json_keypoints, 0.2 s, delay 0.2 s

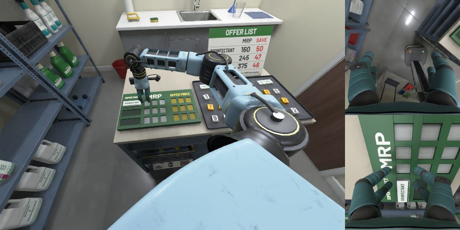R 549 -223 74, 1 0 -100, -84 54 -1, 46, tips 19 -32 131, 19 31 131, -19 31 131, -19 -31 131. L 472 273 277, 0 0 -100, 0 -100 0, 112, tips 19 66 131, 19 -66 131, -19 -66 131, -19 66 131. Base. Head -40 54. Camera 110 -47 528, 44 -37 -81, -64 -77 0
{"right": {"points": [548.6, -222.8, 194.0, 577.2, -240.6, 74.2, 521.6, -204.7, 73.9], "thumb": [18.6, -31.5, 130.9], "index": [18.6, 30.8, 130.9], "middle": [-18.6, 30.9, 130.9], "ring": [-18.6, -31.1, 131.0]}, "left": {"points": [472.4, 272.9, 397.1, 472.1, 206.8, 277.3, 472.0, 338.5, 277.0], "thumb": [18.6, 66.1, 131.0], "index": [18.6, -66.1, 131.0], "middle": [-18.6, -66.1, 131.0], "ring": [-18.6, 66.1, 131.0]}, "base": [0.0, 0.0, 0.000], "head": [-0.698, 0.948]}

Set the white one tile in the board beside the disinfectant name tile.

{"right": {"points": [490.7, -317.9, 193.6, 518.6, -335.2, 73.5, 461.6, -300.9, 73.7], "thumb": [18.6, -31.6, 130.8], "index": [18.6, 31.2, 131.0], "middle": [-18.6, 30.6, 130.9], "ring": [-18.6, -31.5, 131.0]}, "left": {"points": [472.1, 272.4, 397.2, 472.0, 206.5, 277.3, 471.9, 338.2, 277.2]}}
